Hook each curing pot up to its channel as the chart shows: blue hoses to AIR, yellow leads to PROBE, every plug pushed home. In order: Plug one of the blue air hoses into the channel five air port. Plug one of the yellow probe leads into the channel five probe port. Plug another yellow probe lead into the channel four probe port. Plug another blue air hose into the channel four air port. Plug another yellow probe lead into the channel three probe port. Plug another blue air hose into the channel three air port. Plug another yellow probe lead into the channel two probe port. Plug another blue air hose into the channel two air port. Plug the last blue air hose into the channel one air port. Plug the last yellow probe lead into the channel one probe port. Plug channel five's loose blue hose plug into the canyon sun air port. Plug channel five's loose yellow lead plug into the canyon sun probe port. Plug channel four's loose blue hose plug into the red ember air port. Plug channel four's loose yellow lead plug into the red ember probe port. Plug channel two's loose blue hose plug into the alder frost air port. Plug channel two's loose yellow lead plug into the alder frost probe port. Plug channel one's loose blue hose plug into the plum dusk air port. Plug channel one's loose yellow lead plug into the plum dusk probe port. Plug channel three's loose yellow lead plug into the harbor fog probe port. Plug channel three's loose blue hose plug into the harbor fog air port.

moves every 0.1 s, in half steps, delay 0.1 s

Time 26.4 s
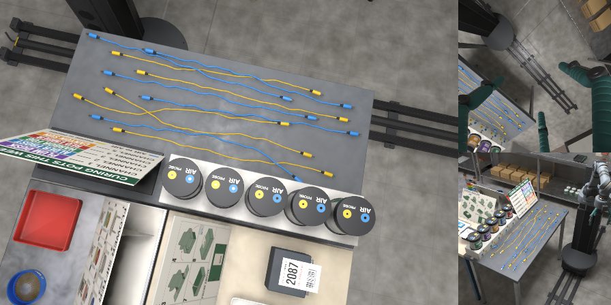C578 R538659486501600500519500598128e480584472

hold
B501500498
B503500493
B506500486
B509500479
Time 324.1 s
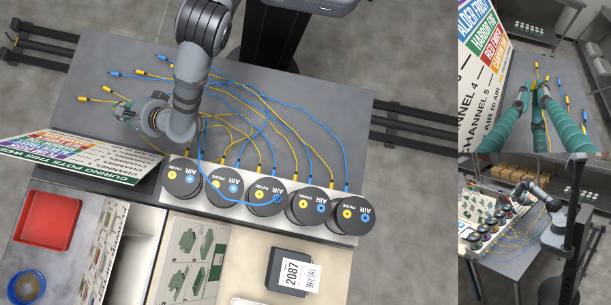C578 R426724328430564532471434569015e492629339

R569448494473528500500e535448523
R576454492472526502500
R580458493472526502500
R584460492473526500500
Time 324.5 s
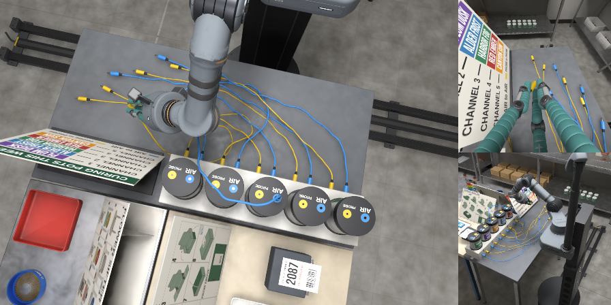C578 R441713327435569530486450586015e501617344

R585460490473526500500
R584460492473526500500
R584460492473526500500
R585462490473526500500
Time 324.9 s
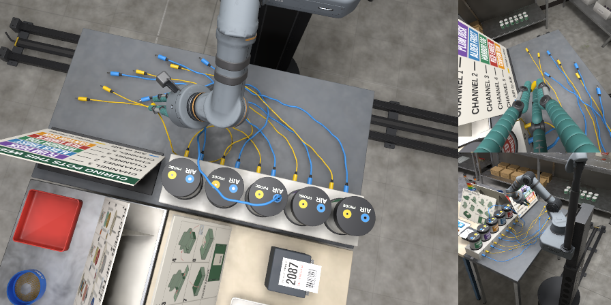C578 R459704325440575526503470595015e510608349

R584462486475526501500
R582466479475526501500
R580470472473526500500
R580472464472524502500
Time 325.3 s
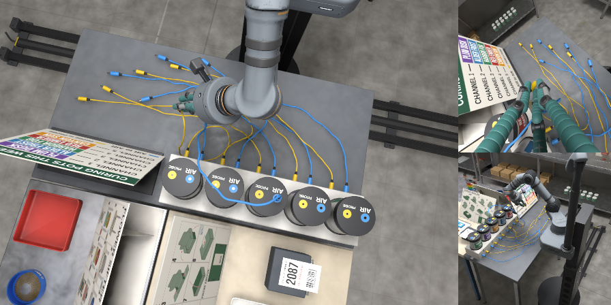C578 R477696321444580521522489597015e518602353

R580474458472524502500
R577478453472524502500
R576480450473524500500e535504490
R576478450473524500500e535506490
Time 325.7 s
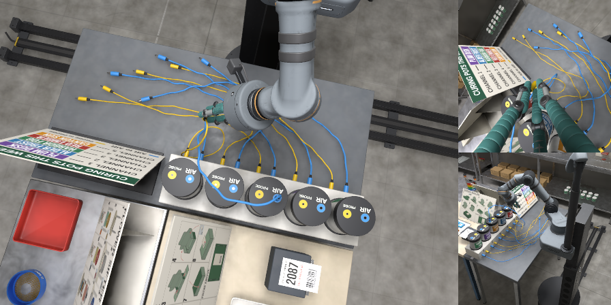C578 R494691312446583514539510591015e527601352

R575478452470524501500e537508488
R575480448470522501500
R570484444472522502500
R562494435475522501500
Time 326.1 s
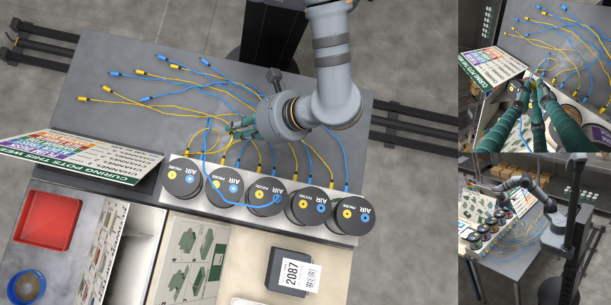C578 R510686301447585506554528579015e535603348

R556504425475520501500
R549512415477518501500
R543516409477518501500
R535526414479514502500
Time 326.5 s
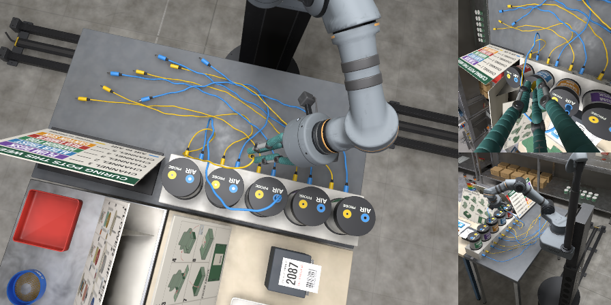C578 R522687284447585500566541563015e544612336

R525534426482510503500
R515538446487506500500
R507538464492504500500
R501530482
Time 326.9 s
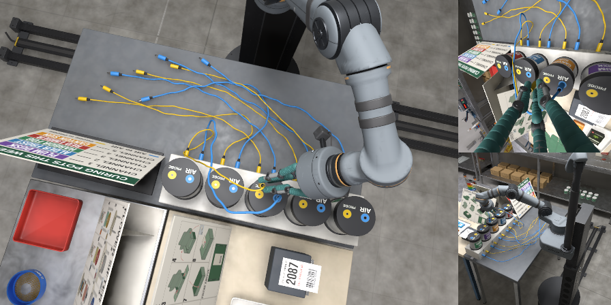C578 R527695270446584496570547553015e550621328

R500520492
R501510498
hold
hold
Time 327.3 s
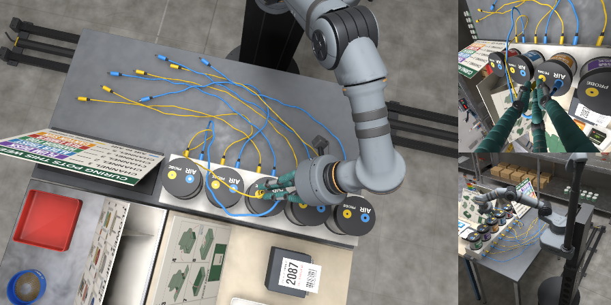C578 R527698269446584495570548552015e550623327

hold
hold
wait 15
R499510498489500496500
R497518497479500494500
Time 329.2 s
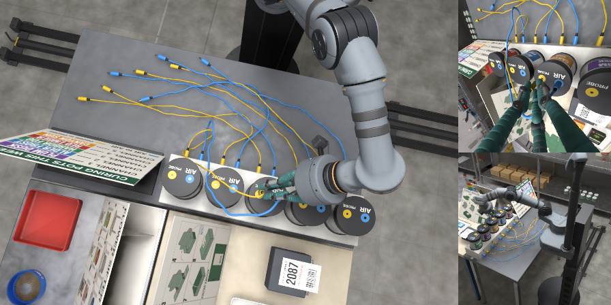C578 R527699268447584492571549551015e549622328

R498516501483500493500
R499510502
R502508499
R502510499
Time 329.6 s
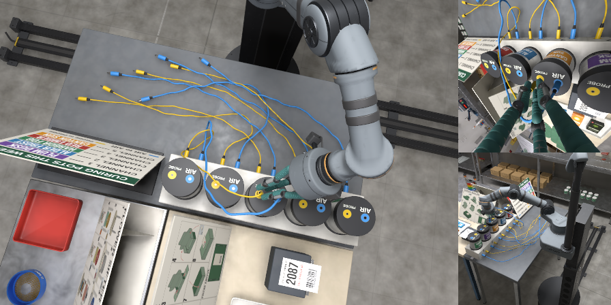C578 R527702268449585486572551547015e546621331

R500508500
R499508502
R500508500
R500510500
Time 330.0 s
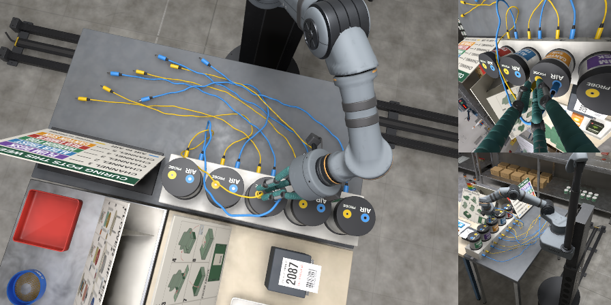C578 R527703268449585486572551547015e546622331

R500512500
R500514500
hold
hold
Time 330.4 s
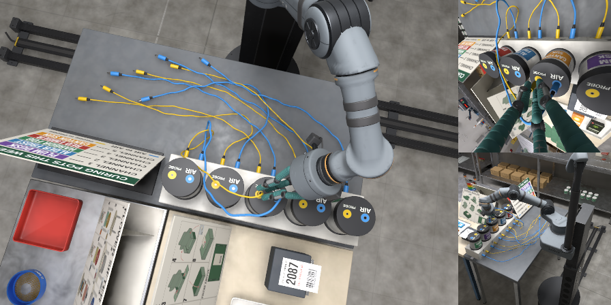C578 R527703268448584485572552546015e546622331

hold
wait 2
R498506501
R499496502
R496484499
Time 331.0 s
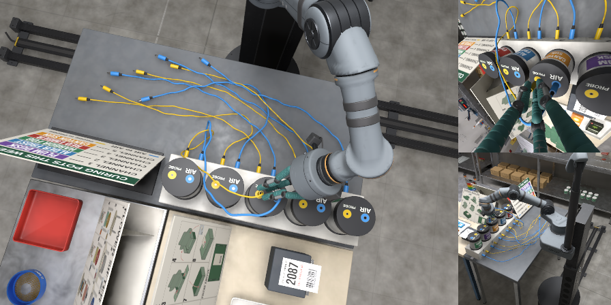C578 R527703268449585486572551547015e546621331

R498478499
R502484501
hold
hold
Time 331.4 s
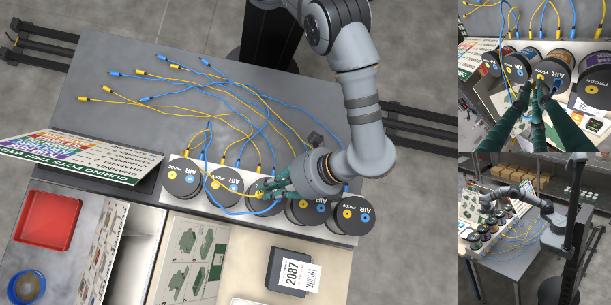C578 R527700268449585486572551547015e546620332

hold
hold
hold
hold
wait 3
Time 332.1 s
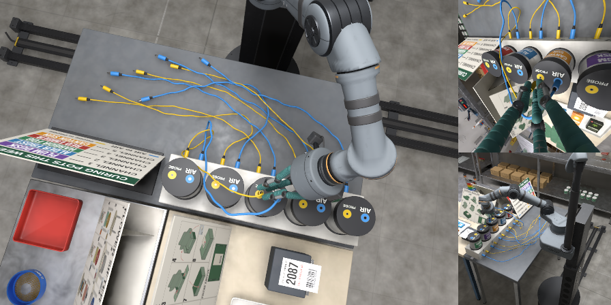C578 R527700268449585486572551547015e546620332

hold
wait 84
R500506500501500498500
R502510501501500496500e494508500
R502512501e493512502
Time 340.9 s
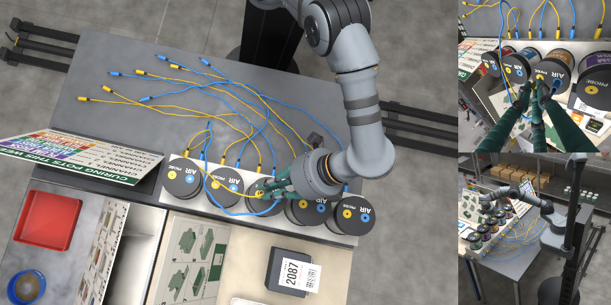C578 R527701269450586487573550547015e545621331

R500510500e498506499
R500508500e500502500
R502508501
R500508500
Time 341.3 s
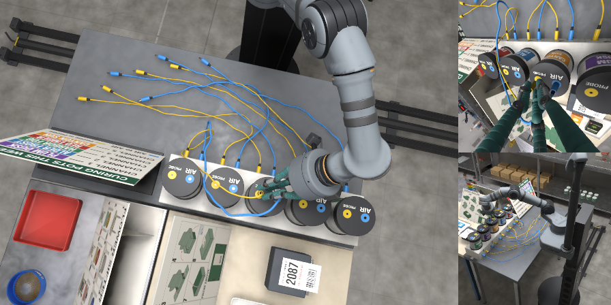C578 R527703269451586487573549547015e545622331

R498508499
R498508501
R498508501
hold
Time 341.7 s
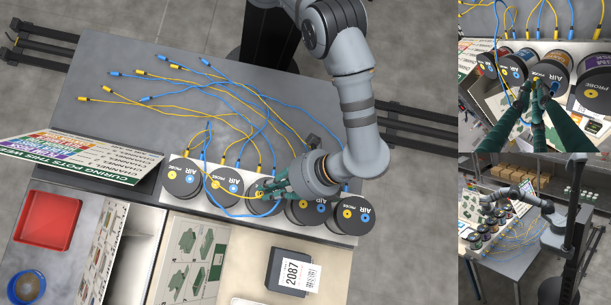C578 R527704268451586486573549547015e545622331

hold
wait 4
R497510503
R497518503
R497522503
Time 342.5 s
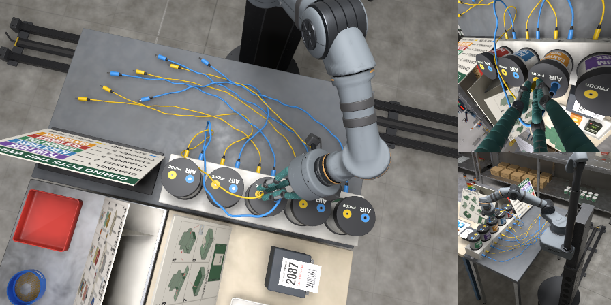C578 R527705268451586486573550547015e545623331

R497520503
R495520503
R495520503
R495518503
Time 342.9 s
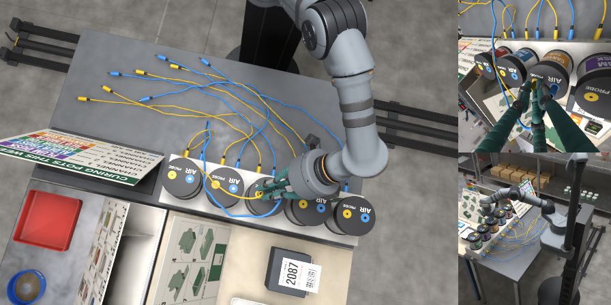C578 R527706268450586485573550547015e545623331

R494516505
R494518505
R494520505
hold
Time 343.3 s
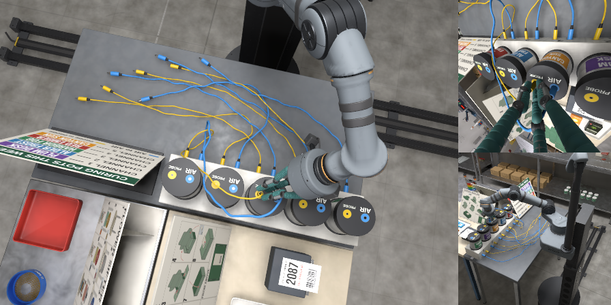C578 R527706268450585484573551546015e545623331

R494522505
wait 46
R497514503
R499506502505502497512
R499502502
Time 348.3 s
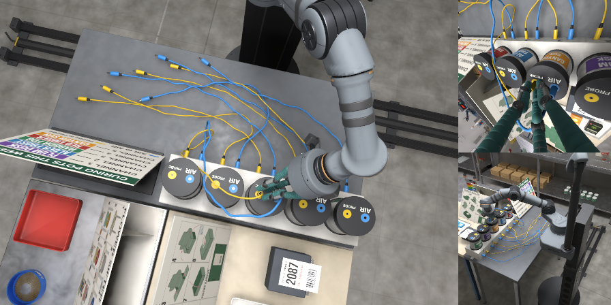C578 R527706269450585485573550547016e545623331

R498496499502500499512
R504490501
R511486505
R520472510
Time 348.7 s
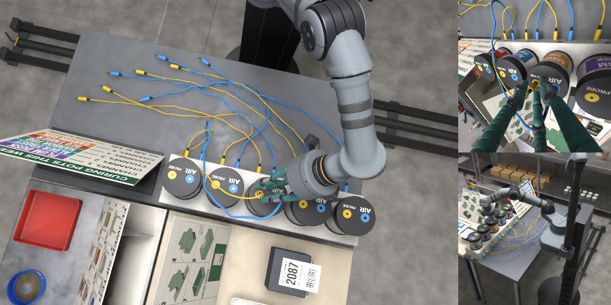C578 R527705269451586486573549547030e545622332

R529458515
R535444521502498501500
R532440526505496504496
R515452532511492505500
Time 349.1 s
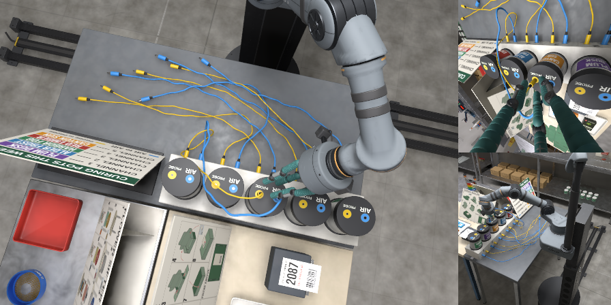C578 R534695273451586486573549549030e549615336

R496472534515486505500
R476490537521480506500
R463502539524476510500
R459508538526474510500
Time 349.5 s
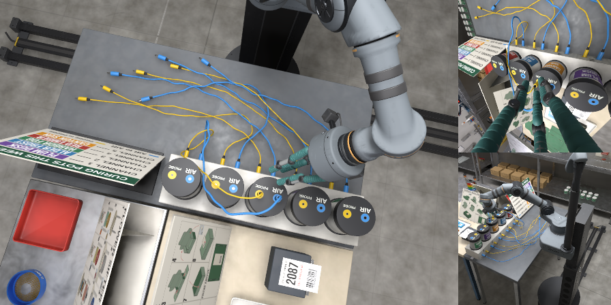C578 R532690280449585490564545563026e547611340

R459510538527474508500
R457510539527474508500
R457508539526474510500
R457508539526474510500
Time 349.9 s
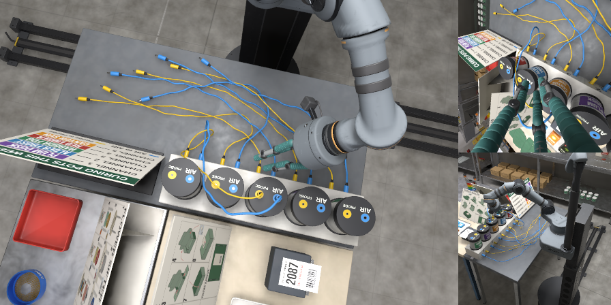C578 R523692289445583496546535582026e543608342

R459508540527476508500
R459510540527474508500
R457510537524474510500
R457508539524474510500
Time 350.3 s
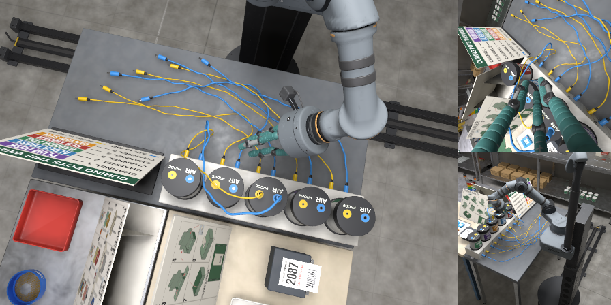C578 R514694297439580500526520594026e540606345

R459508540527474508500
R457508537527474508500
R457508537526474510500
R457508537526474510500
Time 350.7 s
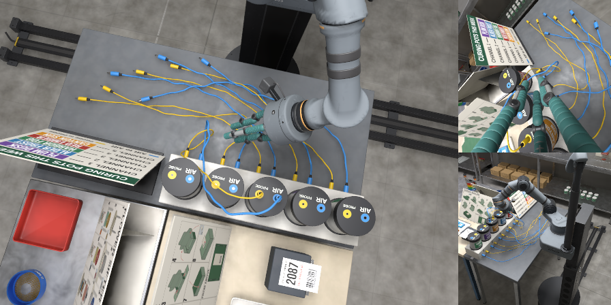C578 R504696305434575502506502600026e537605348

R459508540527476508500e483502514
R459508538525474508500
R457510539525474508500
R457510537526474510500
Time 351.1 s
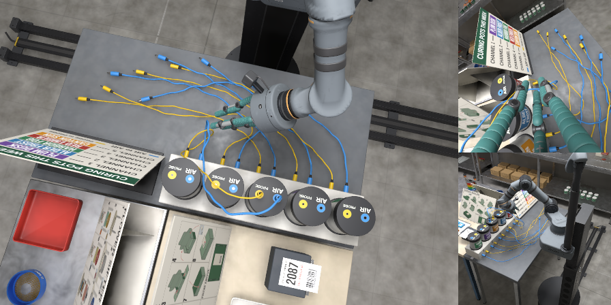C578 R495698314429570502486483598026e534604352

R460512536526474510500
R460518536525474508500
R459522538525474508500
R459530538527474508500
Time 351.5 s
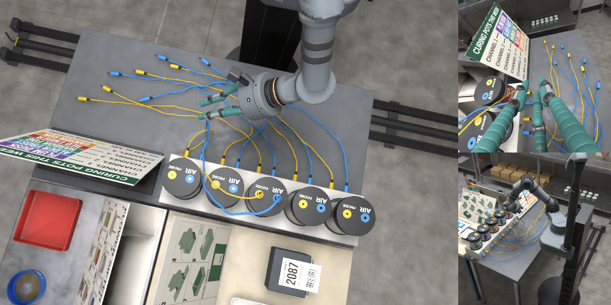C578 R486701321424565500469464588026e532605353

R460536534526474510500
R461538532524474510500
R462538534525474508500
R462538536525476508500
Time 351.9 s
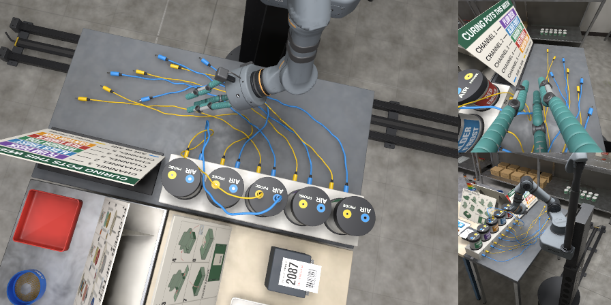C578 R478709329420559496456445572026e531610350

R460540536525476508500
R460540534525474508500
R462540534525472508500
R462540534525474508500
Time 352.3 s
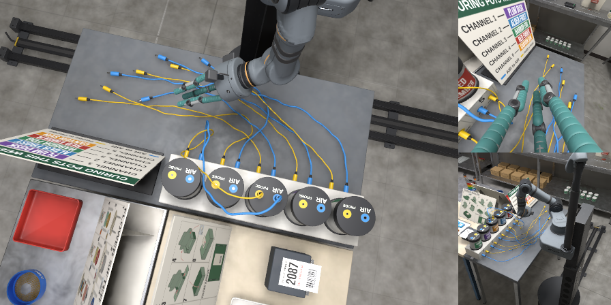C578 R469718337417555492448431550026e529619347

R461542532525474508500
R460544529525474508500
R460544529527474508500e473558498
R462546528527474508500
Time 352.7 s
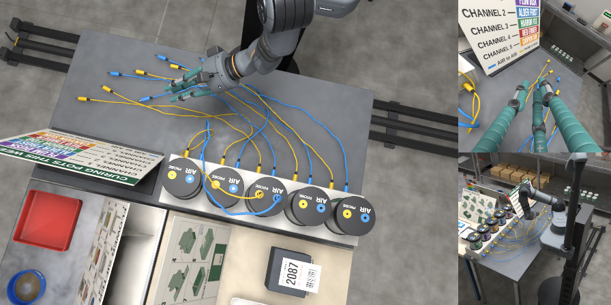C578 R460727343416552485446420526026e524632345

R462548528525474508500
R462548528523474507500
R463550526523474507500
R464552520519478506500
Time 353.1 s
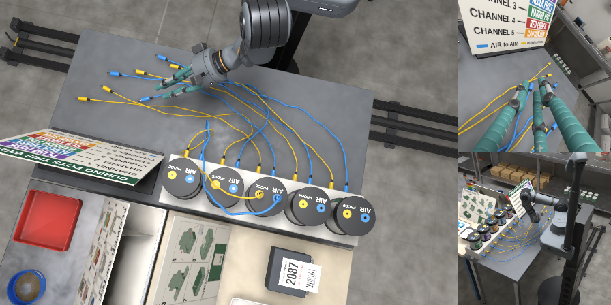C578 R452737349416550479448414499026e515647345

R468554515515484505500
R477554508510490503500
R483548501504494501500
R490536499
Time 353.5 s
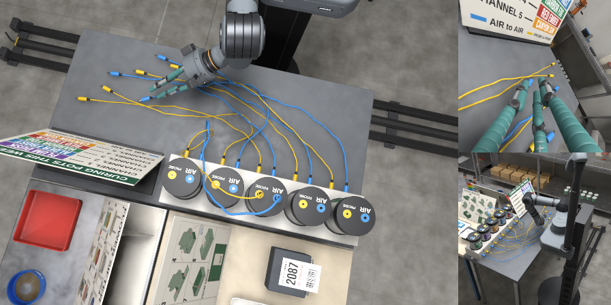C578 R446749352417550475452413485026e507659347

R494522500
R498510499
hold
R500500500
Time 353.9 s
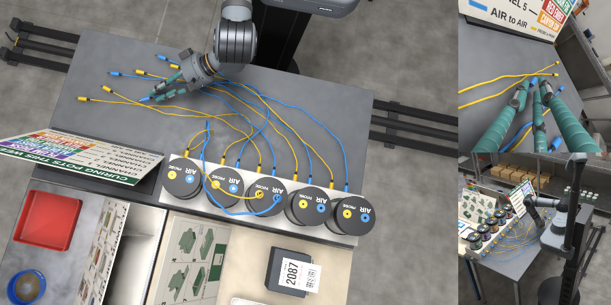C578 R445753352417550475452413485026e505662347

hold
hold
R496502499
R492504500500502500500
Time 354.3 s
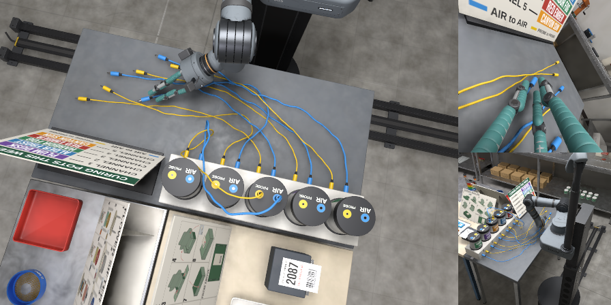C578 R444753352417550474452413485026e505662347

R488504498
R489502496
R490502499500502500500
R490502499
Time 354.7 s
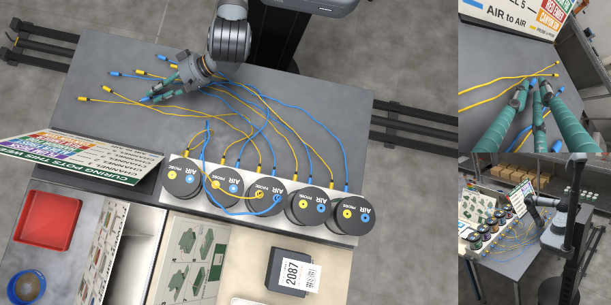C578 R442754352417550476452413486026e502662348

R490502499
R488502498
R487504500500502500500
R490504499
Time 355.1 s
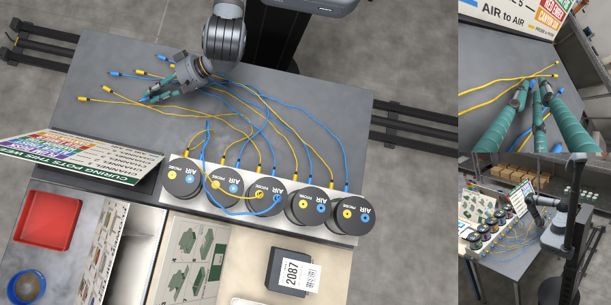C578 R439754352417550477452413486026e499662348

R494506498
R498508499
R498510499
R498510499
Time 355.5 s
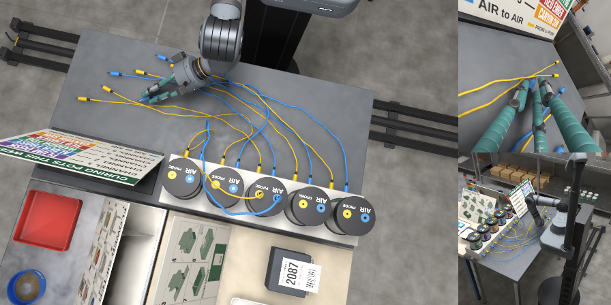C578 R438756351416550477452413486026e498664349

R498510499
R498508499
R496508499
R496510499
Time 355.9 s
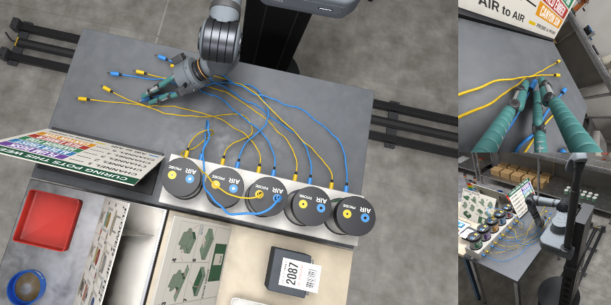C578 R438758351416550477452413487026e497665349

R500500500
hold
hold
hold
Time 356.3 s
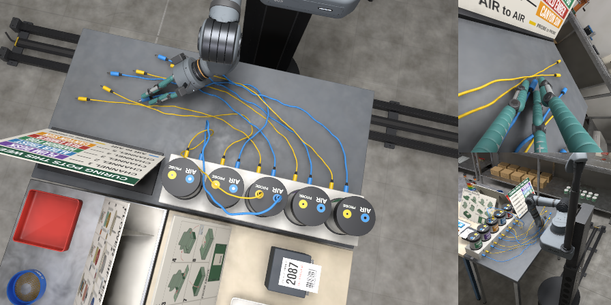C578 R438758351417550477452413486026e497665349

hold
hold
R498502501
R498506501500500500475
R498508501
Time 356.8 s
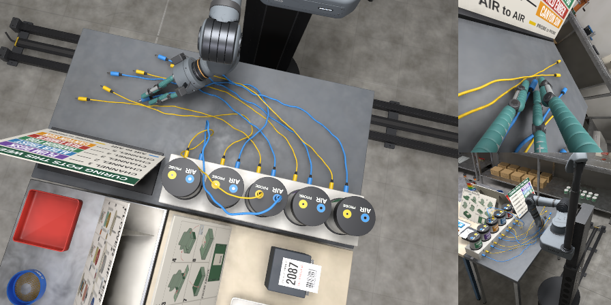C578 R438758351416550476452413487025e497666349

R498510501
hold
R498508501
hold
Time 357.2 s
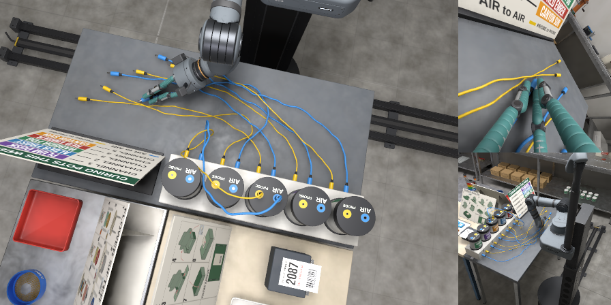C578 R438758351416549476452413487018e497666349

hold
hold
hold
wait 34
R500496500501502498500
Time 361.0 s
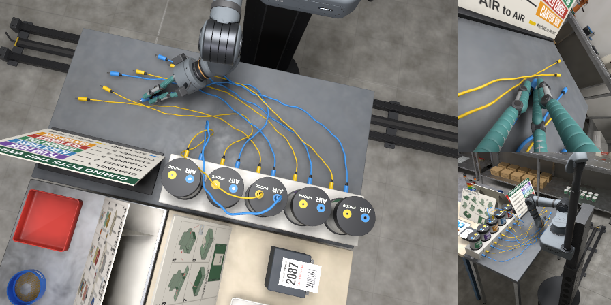C578 R438758351416549477452413487018e497666349

R502480501499504498500
R507454498493510496500
R512432493490514493500
R516420488489516488500
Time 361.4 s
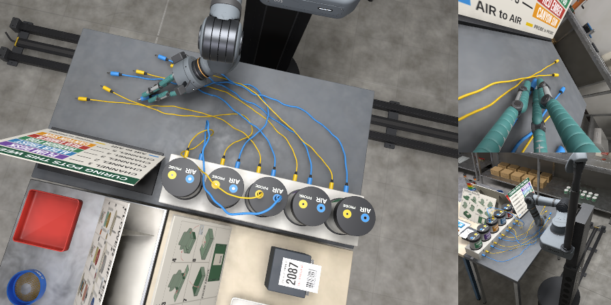C578 R439752351417551479449414492018e499655347

R518416482488520484500
R517418478486522477500
R518422474487522475500e499360552
R519422472487522473500
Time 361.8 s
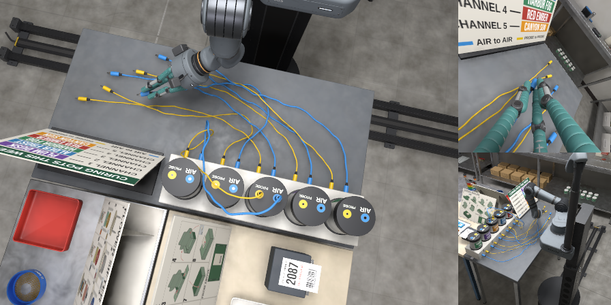C578 R443734347422561485437422508018e500627353

R519424472485522473500
R522430469486522471500
R526436468486522471500
R530442470485522473500
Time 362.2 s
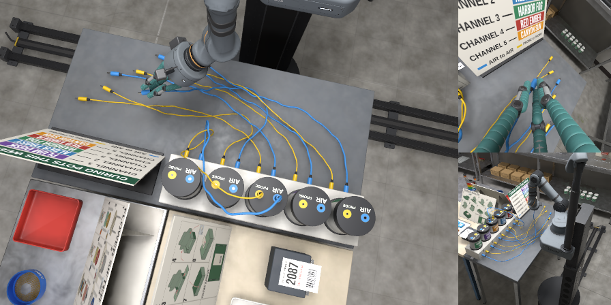C578 R448718341435575490425439526018e499604365

R534446471487520473500
R535450469488520471500
R535452467486522471500
R533450466485522473500
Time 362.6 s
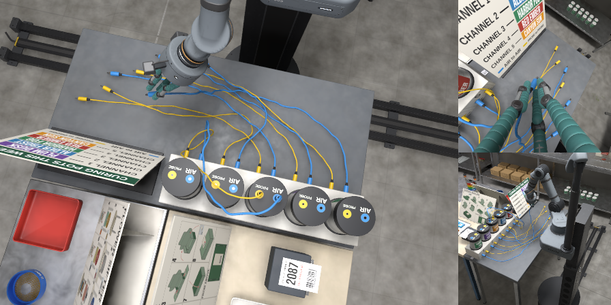C578 R455707335450586490420458544018e503593374

R533450466485520473500
R535454462486520471500
R533460460486520471500
R532466456486520471500
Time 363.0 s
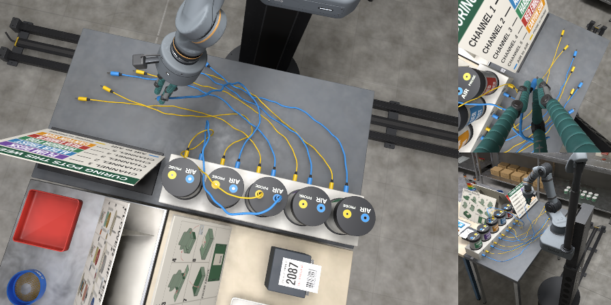C578 R462696328466593487422480560018e506590379

R532470451486520471500
R532472449484520470500
R530474449484520470500
R528474448486520471500
